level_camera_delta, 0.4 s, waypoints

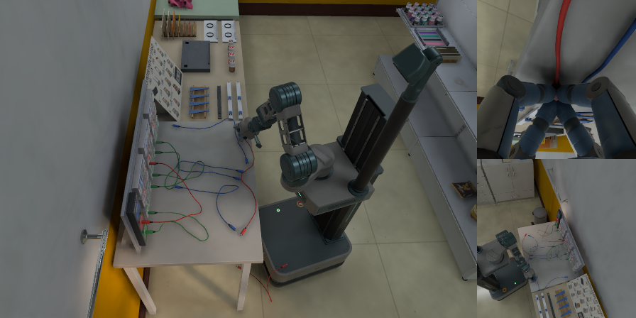R 75 1365 1231, -30 80 51, -90 -42 12, 4, tips 0 -15 155, 13 0 156, 0 9 153, -9 0 153. Base. Camera 2189, 3 79 61, 100 -4 0

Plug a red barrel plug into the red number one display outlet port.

R500500500500500500496t500526482i462500468m500467472r532500472 B500500500
